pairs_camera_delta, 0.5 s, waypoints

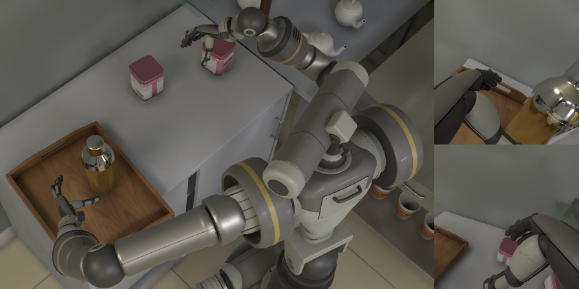R -63 -252 1715, -44 72 53, -66 -66 34, 71, tips 13 -2 104, 18 81 106, 4 82 105, -11 81 102, -24 82 89. L -384 121 1744, 43 -55 72, 88 43 -20, 81, tips 13 23 96, 18 -101 96, 3 -102 97, -11 -102 94, -24 -99 77. Camera 1715, 8 -52 -85

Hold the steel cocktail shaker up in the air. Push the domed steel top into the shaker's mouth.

R: position x=+0 y=+0 z=+0 grip=+1 index index_x=+0 index_y=+0 index_z=+0 middle middle_x=+0 middle_y=+0 middle_z=+0 ring ring_x=+0 ring_y=+0 ring_z=+0 little little_x=+0 little_y=+0 little_z=+0 | L: position x=-12 y=+11 z=-30 rotation rx=+0.0 ry=+0.1 rz=+0.0 thumb thumb_x=+0 thumb_y=+0 thumb_z=+0 index index_x=+0 index_y=+0 index_z=+0 middle middle_x=+0 middle_y=+0 middle_z=+0 ring ring_x=+0 ring_y=+0 ring_z=+0 little little_x=+0 little_y=+0 little_z=+0
